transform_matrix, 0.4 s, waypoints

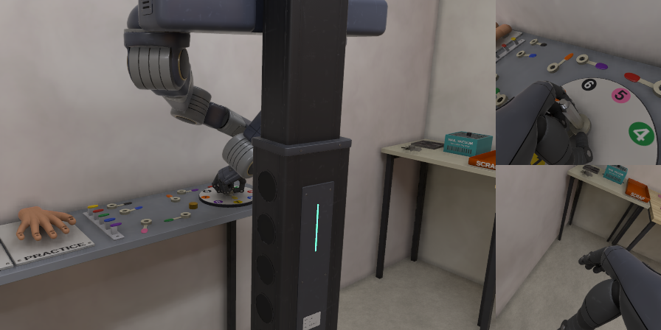R 304 -439 833, 34 4 -94, 13 -99 0, 96, tips 15 -12 123, 21 106 124, 4 106 125, -13 107 122, -28 104 102. L 445 -162 736, 29 -13 -95, -43 -90 0, 14, tips 17 -26 107, 17 -66 108, 6 -45 63, -10 -42 56, -22 -42 51. Base. Camera -789 551 1213, 81 -52 -26, -54 -84 1
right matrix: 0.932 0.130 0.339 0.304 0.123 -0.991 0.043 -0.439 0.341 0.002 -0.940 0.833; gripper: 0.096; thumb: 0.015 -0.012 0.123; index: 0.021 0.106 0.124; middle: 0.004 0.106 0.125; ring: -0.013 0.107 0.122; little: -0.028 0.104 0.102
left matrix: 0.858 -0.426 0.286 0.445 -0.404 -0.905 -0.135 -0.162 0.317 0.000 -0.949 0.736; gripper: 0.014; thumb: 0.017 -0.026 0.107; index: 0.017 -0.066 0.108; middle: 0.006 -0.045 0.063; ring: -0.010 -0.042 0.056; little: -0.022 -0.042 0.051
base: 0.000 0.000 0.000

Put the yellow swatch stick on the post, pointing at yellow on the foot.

right matrix: 0.932 0.130 0.339 0.303 0.124 -0.991 0.042 -0.439 0.341 0.003 -0.940 0.833
left matrix: 0.859 -0.425 0.286 0.445 -0.403 -0.905 -0.135 -0.162 0.316 0.000 -0.949 0.738; gripper: 0.018; thumb: 0.017 -0.023 0.107; index: 0.017 -0.069 0.108; ring: -0.010 -0.041 0.056
